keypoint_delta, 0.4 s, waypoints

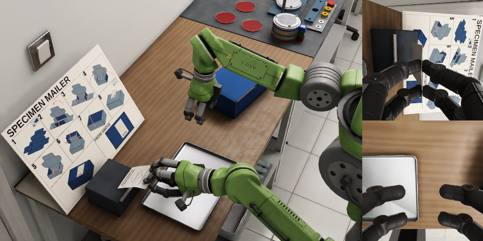R 62 984 969, -3 100 1, 46 0 89, 36, tips 19 -26 131, 18 26 130, -18 26 130, -18 -26 130. L -72 962 719, -86 38 35, -34 -93 16, 0, tips 18 4 146, 18 -7 146, -18 -5 145, -18 5 145. Base. Camera 1129, 0 72 69, 100 0 0

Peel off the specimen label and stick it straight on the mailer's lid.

R500500500501500503497500495t500499500i500500500m500500500r500500500 L499501499499499500499499500t500478487i500530481m500528482r500473483 B500498499
